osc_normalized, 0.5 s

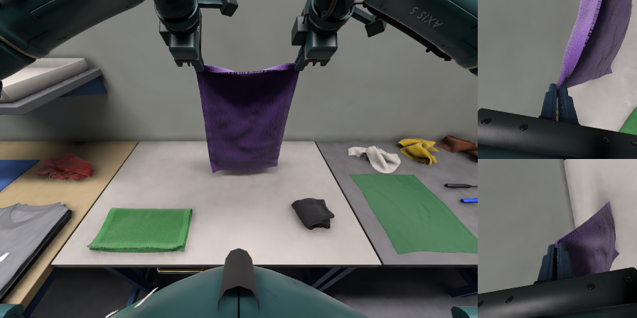R 581 -151 1244, 68 -1 -73, -73 1 -68, 4. L 582 98 1243, 68 -1 -73, -73 0 -68, 5. Base. Head 0 42. Camera 113 0 1351, 74 0 -67, 0 -100 0

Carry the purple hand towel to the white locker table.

[0.000, -0.001, -0.126, 0.000, 0.000, 0.000, 1.00, -0.005, -0.001, -0.122, 0.000, 0.000, 0.000, 0.87, 0.000, 0.000, 0.000, 0.000, 0.000]
